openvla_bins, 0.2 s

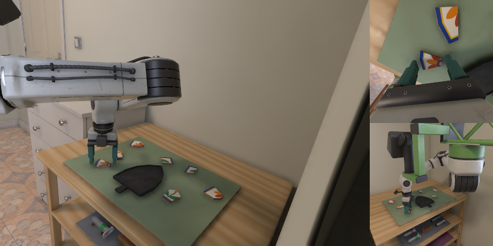R -306 139 792, -13 93 34, 97 5 23, 69. Base. Camera 1270, 14 -93 -33

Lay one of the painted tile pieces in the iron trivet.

127 131 129 128 128 128 134 128 128 128
